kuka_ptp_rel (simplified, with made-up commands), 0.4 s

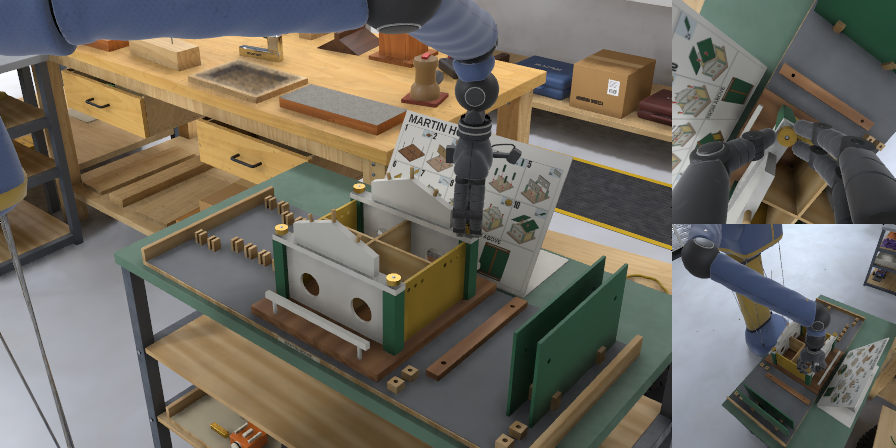R joints 93 43 -119 75 -65 8 -90, 870 -455 196, -1 -1 -100, -84 -55 1, 22, tips 0 -22 176, 15 22 177, -15 22 178. Torso joints 885. Base. Camera -241 -1313 968, 58 65 -49, 73 -68 -3

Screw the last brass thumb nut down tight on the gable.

PTP_REL {A1 2.11, A2 -0.93, A3 -4.62, A4 0.82, A5 3.02, A6 1.74, A7 -22.53}
GRIP(14.4)
SET_thumb({thumb_x 0.0, thumb_y 2.6, thumb_z 1.1})
SET_index({index_x 0.0, index_y -3.7, index_z 1.1})
SET_middle({middle_x 0.0, middle_y -5.1, middle_z 0.1})
SET_torso({t1 2.4})
